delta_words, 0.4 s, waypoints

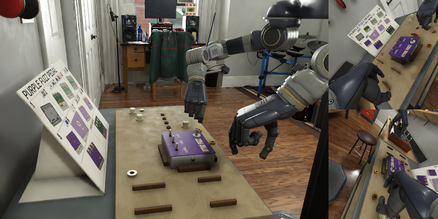R 129 346 839, 0 100 2, -9 2 -100, 14, tips 17 26 106, 17 68 108, 6 43 74, -10 40 66, -22 39 60. L 189 274 495, -2 100 1, 97 2 -25, 28, tips 15 -17 124, 15 -76 125, 6 -43 74, -10 -40 66, -21 -39 59. Base. Camera 405, 0 34 94, 100 -1 0

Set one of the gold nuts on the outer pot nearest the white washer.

R right 1 down 49 away 7 ccw 5t500500500i500500500m500500500r500500500l501499499 L right 0 close 1t500499500m500500500r500500500l500500500 B500500500
